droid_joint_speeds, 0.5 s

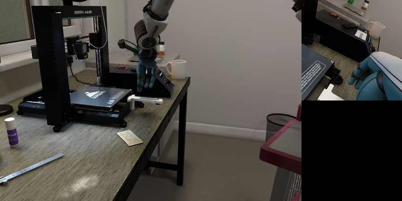R joints 73 41 -19 102 127 -22 -64, 235 -766 120, 8 -15 -99, -86 -50 0, 46, tips 15 16 124, 21 77 125, 4 77 125, -13 78 122. Camera 917 -70 399, -68 -65 -33, -69 72 0

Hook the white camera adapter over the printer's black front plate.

[-0.20, -0.23, -0.32, 0.28, -0.13, 0.29, 0.19, 0.52, 0.000, 0.000, 0.000, 0.000, 0.000, 0.000, 0.000, 0.000, 0.000, 0.000, 0.000, 0.000]
